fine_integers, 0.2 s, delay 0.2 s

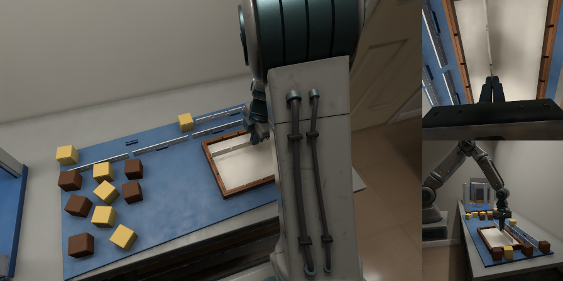R 501 -136 75, 0 -1 -100, -100 -5 0, 2. Base. Camera 130 134 696, 54 -18 -82, -31 -95 1
50131,-13632,7511,22707,-21615,116,230,0,0,0

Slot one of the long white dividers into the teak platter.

50059,-13561,6949,22679,-21794,31,0,-3,0,-1
